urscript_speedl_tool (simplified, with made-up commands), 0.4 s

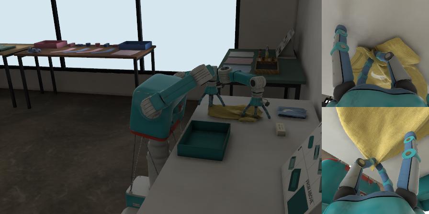R 284 714 1892, 0 100 -1, -31 -1 -95, 0, tips 0 -6 123, 80 0 120, 0 8 123, -76 0 122. L 537 765 1797, 0 100 1, -31 1 -95, 1, tips 0 5 123, 79 0 121, 0 -9 123, -76 0 122. Base. Camera 781, -1 35 94, 100 4 0

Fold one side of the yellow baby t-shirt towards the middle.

right: speedl(in_tool([0.007, 0.023, -0.043, 0.00, 0.00, 0.00]), a=5)
right: rq_move(255)
right: set_thumb([0.000, 0.000, 0.000])
right: set_index([0.000, 0.000, 0.000])
right: set_middle([0.000, 0.000, 0.000])
right: set_ring([0.000, 0.000, 0.000])
left: speedl(in_tool([0.000, 0.000, 0.000, 0.00, 0.00, 0.00]), a=5)
left: rq_move(254)
left: set_thumb([0.000, 0.000, 0.000])
left: set_index([-0.004, 0.000, 0.002])
left: set_middle([0.000, 0.000, 0.000])
left: set_ring([0.000, 0.000, 0.000])
set_base([0.000, 0.000, 0.000])
